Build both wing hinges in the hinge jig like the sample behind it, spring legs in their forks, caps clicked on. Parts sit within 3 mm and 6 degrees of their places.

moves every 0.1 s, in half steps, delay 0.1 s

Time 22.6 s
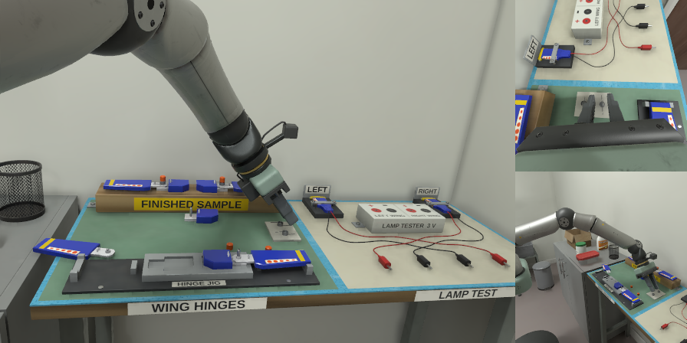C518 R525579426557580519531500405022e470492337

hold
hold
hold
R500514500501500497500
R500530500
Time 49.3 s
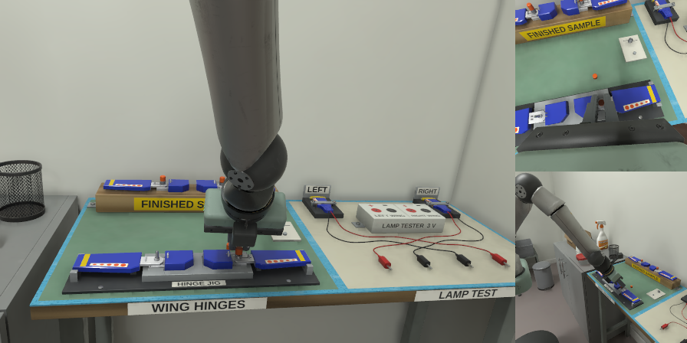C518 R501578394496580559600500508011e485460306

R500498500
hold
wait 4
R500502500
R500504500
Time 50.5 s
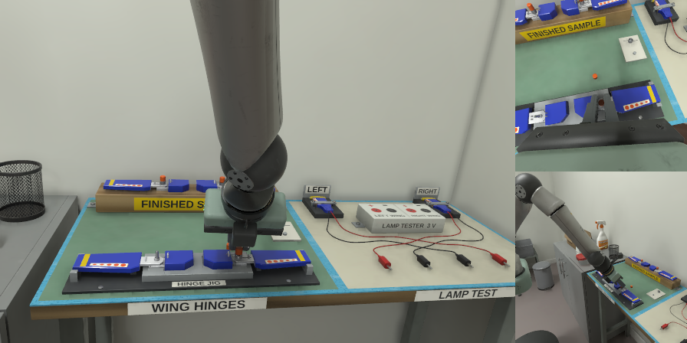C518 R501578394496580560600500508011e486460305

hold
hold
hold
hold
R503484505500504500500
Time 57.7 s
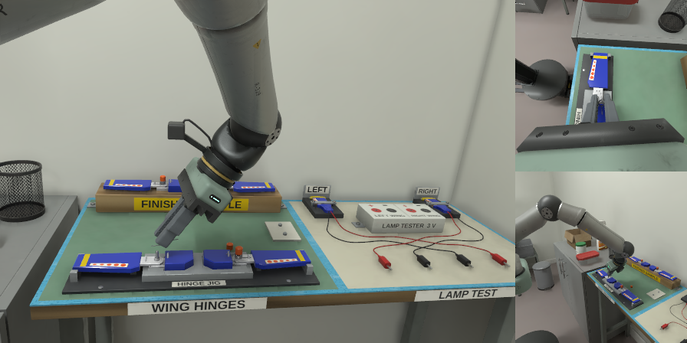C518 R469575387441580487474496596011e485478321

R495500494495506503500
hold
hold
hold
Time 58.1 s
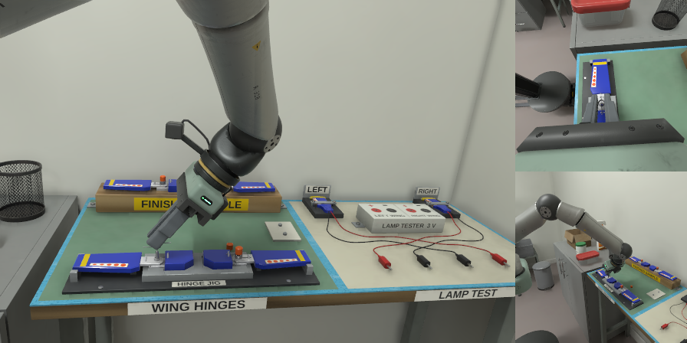C518 R468575386439578487479500598011e485478321

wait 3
R500508500
R500516500
R500518500
R500518500
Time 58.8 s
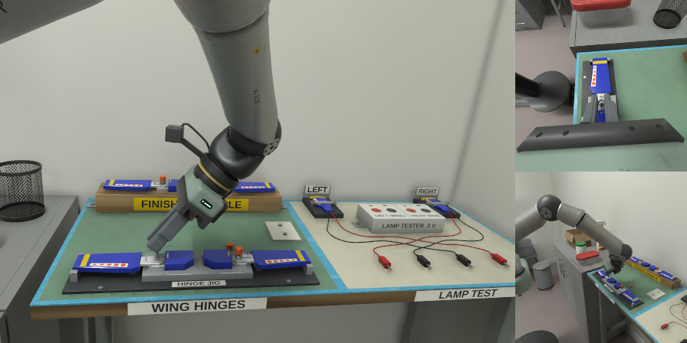C518 R468577385439578487478500598011e485479322

R500518500
R501516502
hold
R500502500
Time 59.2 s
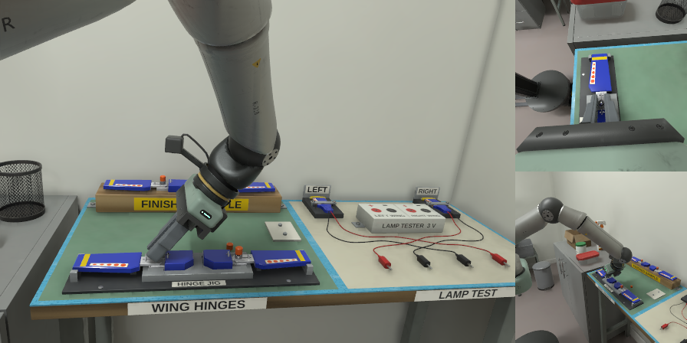C518 R468581386439578487478500598011e486481323

hold
hold
R500502500500500500510
R500502500500500500508
hold
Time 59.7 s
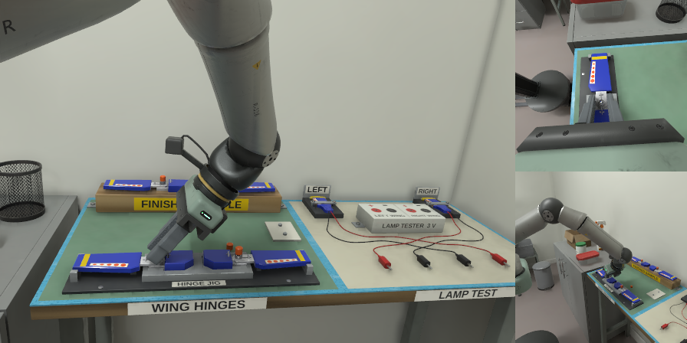C518 R468581386439578487478500598021e486481323

hold
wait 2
R504484503500504500500
R509470509499510498500
R530478528499528494500
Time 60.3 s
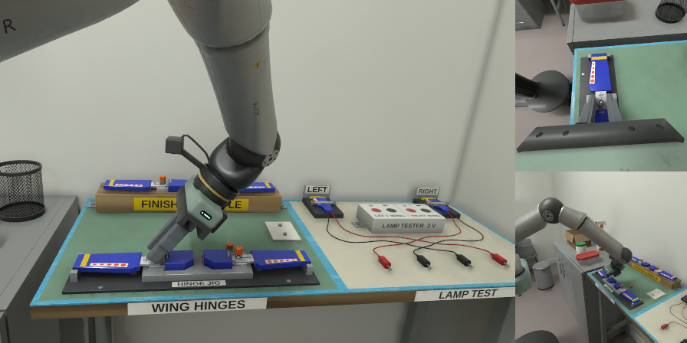C518 R469579386439578488481500598019e485479322

R549494547500548491503
R559502555500558491500
R562506556500560491500
R562508556500560496500
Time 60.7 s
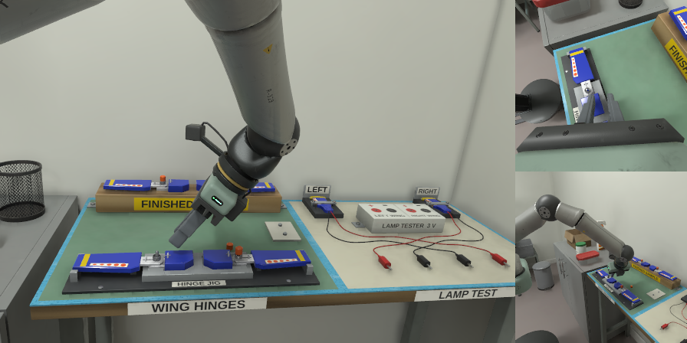C518 R479577396443582509516501599022e486478321

R561508554503560501500
R554506549504554503500
R546504542503546501500
R533504530501534502500
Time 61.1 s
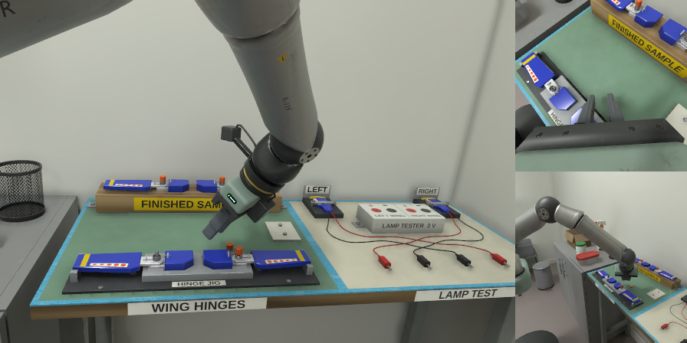C518 R491578406451582530552500585022e488480320

R520502517500520500500
R511502508
R501500502502502499500
hold
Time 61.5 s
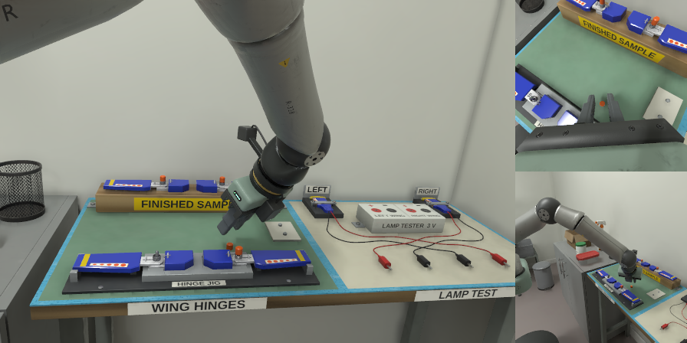C518 R496579411457582538566500575022e488481321

hold
hold
hold
hold
R500518500
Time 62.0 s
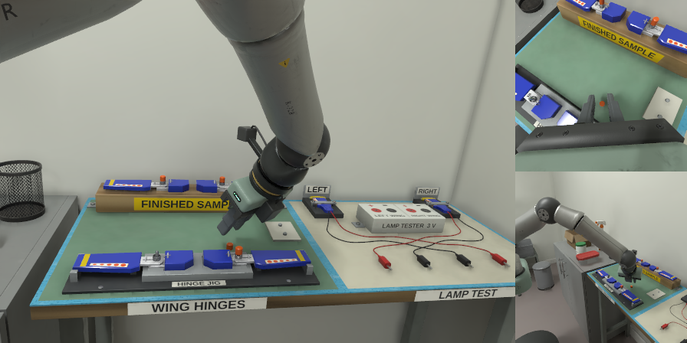C518 R496579411457581539566499575022e489480320

R498534501498500501500
R498536501
R500526500
R502514499
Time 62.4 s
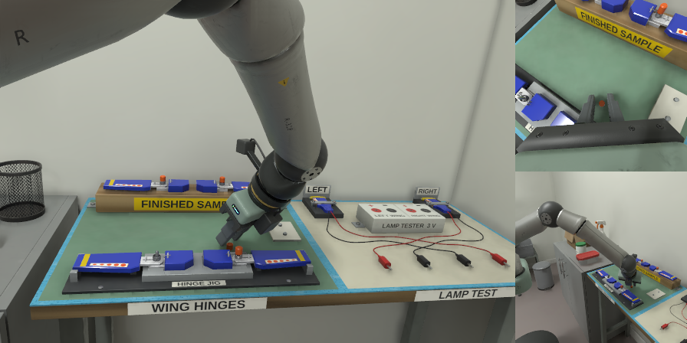C518 R495586411456582538566500575022e490485322

Re509504495
hold
R500500500500500500478
hold
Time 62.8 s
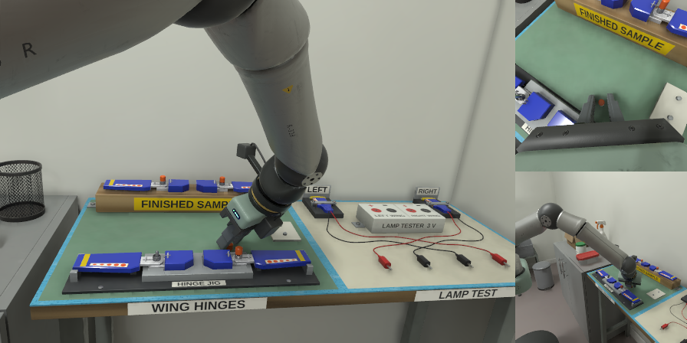C518 R496586411456581538566500575011e491485322

hold
hold
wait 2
R500484500
R497464499
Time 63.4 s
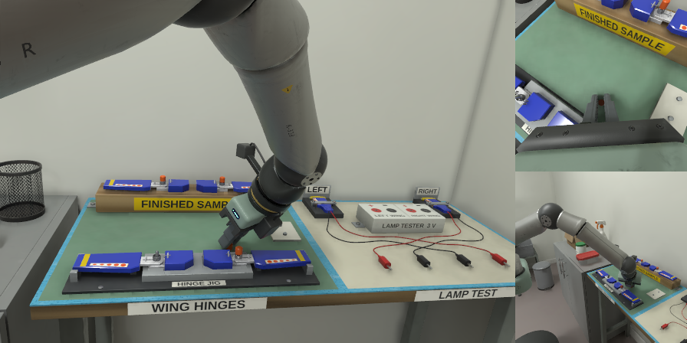C518 R495585411456581538566500575011e490485321

R485448488500498500500
R468444472500496500500
R451460456500496500500
R437484442498494501500
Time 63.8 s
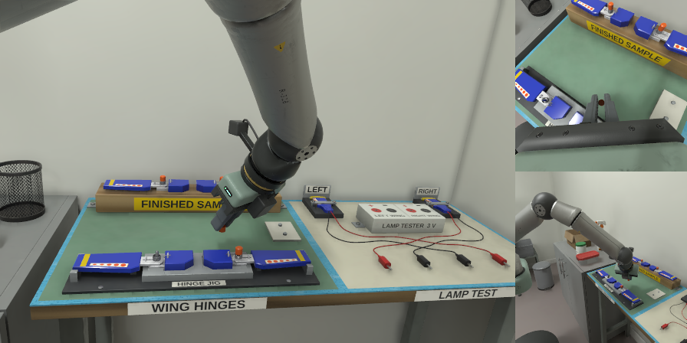C518 R489574405456581538565500576011e487472316

R430500437498494501500
R428502438500494500500
R437502447
R451504456498496501500
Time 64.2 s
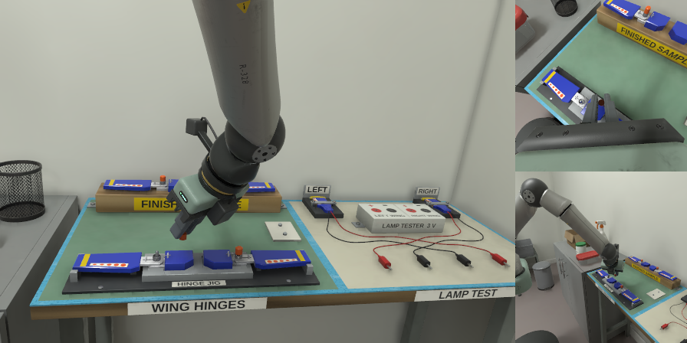C518 R474575392455582536562500578011e484462309

R466502468
R479500481
R489500492
hold
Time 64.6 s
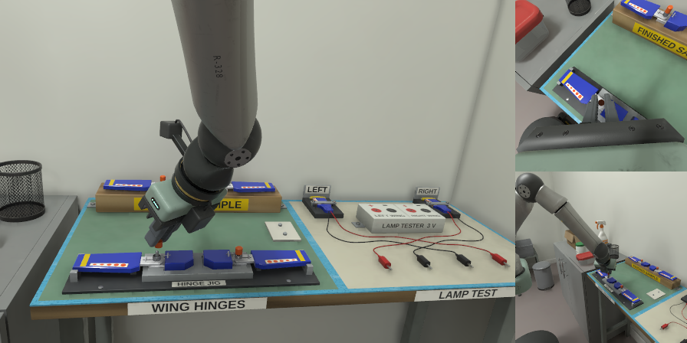C518 R469575387454582535561501579011e483460307

hold
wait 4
R500508500
R500514500
R500514500
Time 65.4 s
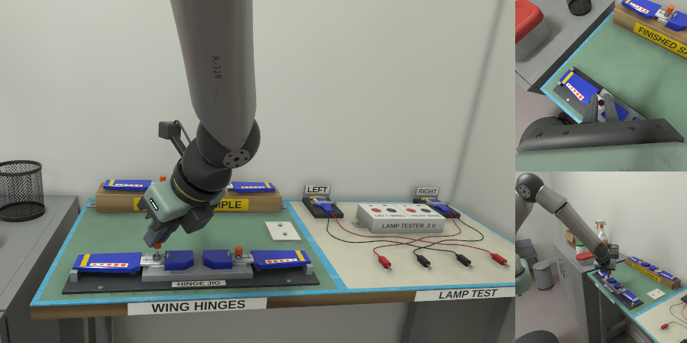C518 R469575387454582535561501579011e483460308

R500512500
R500512500
R500510500
R500510500
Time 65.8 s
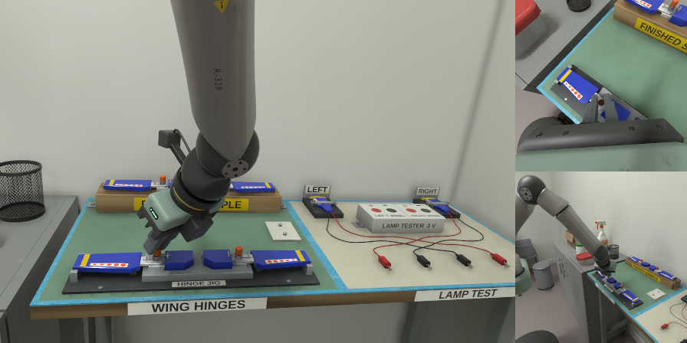C518 R468578387454581535561501579011e484462309

R500514500
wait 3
R500508500
R500504500
R500500500
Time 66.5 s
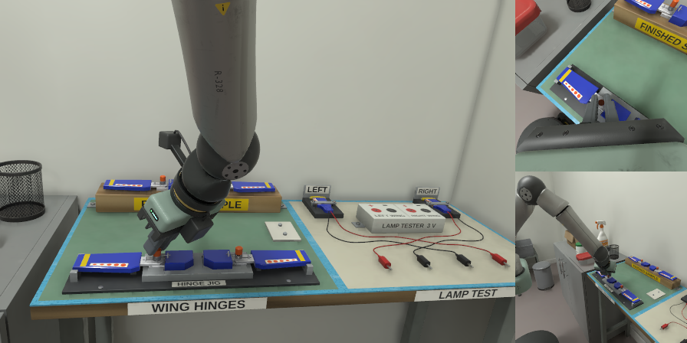C518 R469578387454581535561501579011e484462309

R500498500
hold
R500498500
hold
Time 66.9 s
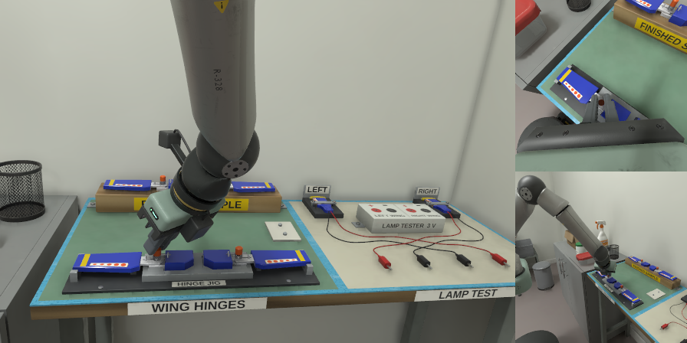C518 R469578387454582535561501579011e484462309

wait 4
R500502500
hold
R500502500
hold
hold
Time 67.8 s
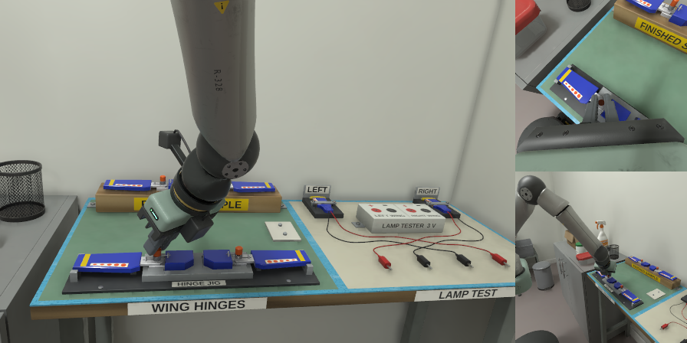C518 R469578387454582535561501579011e484462309

R500500500500500500510
R500500500500500500508
hold
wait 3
R500478500
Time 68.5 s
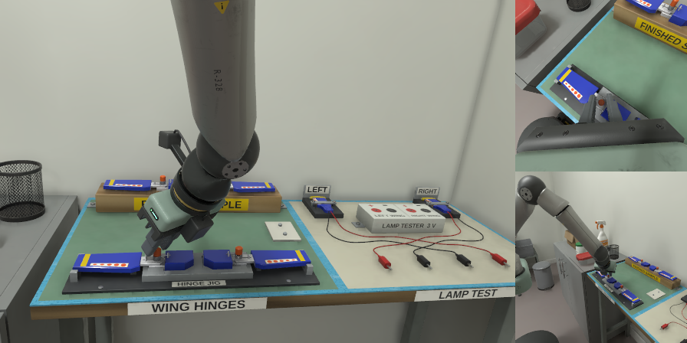C518 R469578387454582535561501579019e484462309

R499454498
R496426488
R493408477e467440452
R489402461e462436438
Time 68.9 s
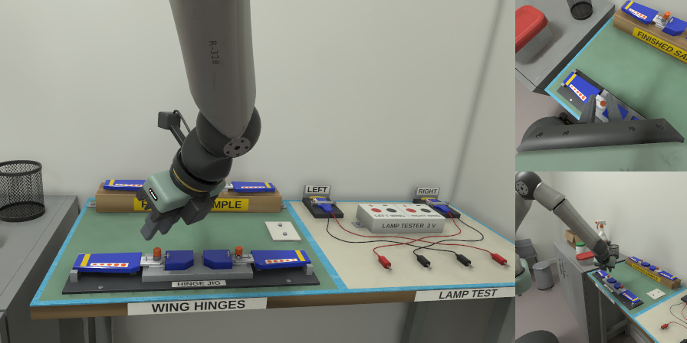C518 R468566386454582535561500579019e478452302

R487408448500498500526
R485418445
R485430449
R491452464
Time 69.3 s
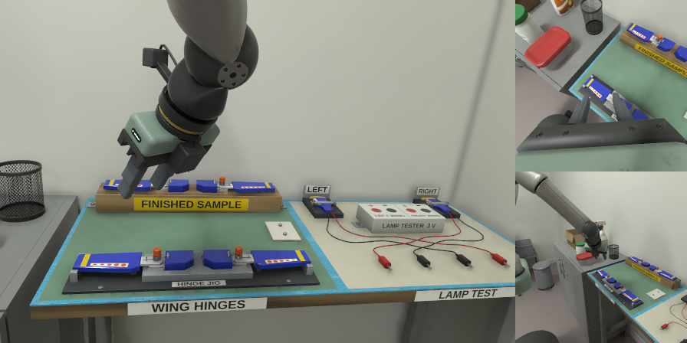C518 R465546375454582535560500580045e468439287

R494472479
R497488490
hold
hold
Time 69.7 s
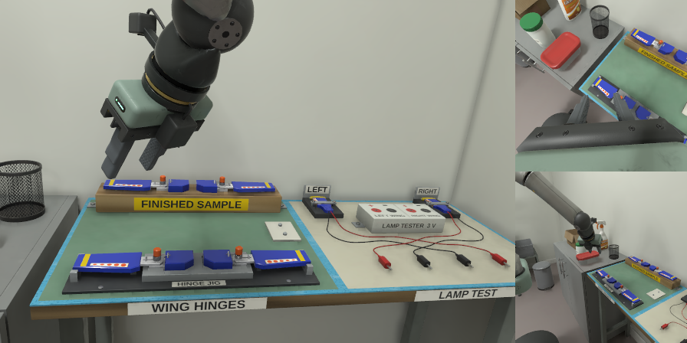C518 R464541370454582535560500580045e465437284

hold
hold
hold
hold
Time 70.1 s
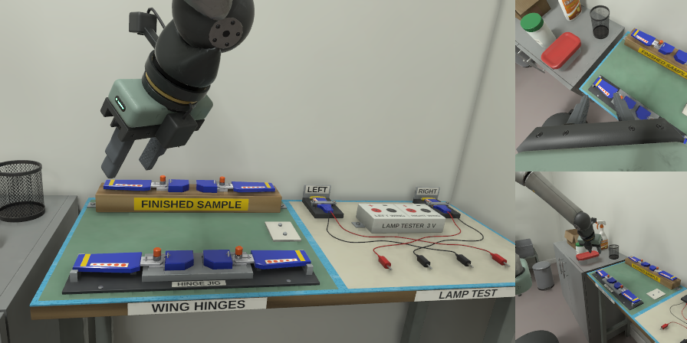C518 R464541370454582535560500580045e465437284

hold
hold
hold
hold
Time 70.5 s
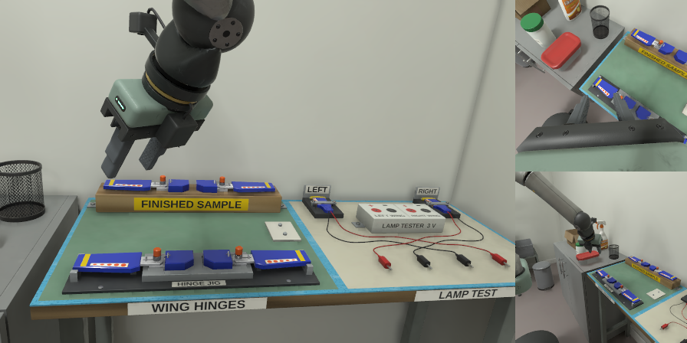C518 R464541370454582535560500580045e465437284

done
